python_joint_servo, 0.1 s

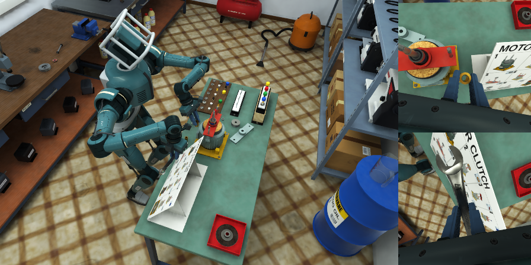R joints 127 64 -109 100 -72 101 -43, 430 -347 1101, 0 0 -100, 98 -20 0, 17. L joints 91 11 -80 108 -115 93 76, 438 -55 1035, 47 -14 -87, -30 -95 -1, 19. Torso joints 384. Base. Camera 737 -1047 2150, -18 63 -76, 95 32 4
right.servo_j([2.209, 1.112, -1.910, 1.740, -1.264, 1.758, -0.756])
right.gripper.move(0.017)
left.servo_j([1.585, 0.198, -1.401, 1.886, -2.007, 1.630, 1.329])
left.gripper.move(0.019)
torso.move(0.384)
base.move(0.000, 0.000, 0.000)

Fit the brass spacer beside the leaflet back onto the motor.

right.servo_j([2.211, 1.113, -1.909, 1.740, -1.263, 1.759, -0.756])
right.gripper.move(0.000)
left.servo_j([1.610, 0.179, -1.404, 1.769, -2.022, 1.702, 1.446])
left.gripper.move(0.000)
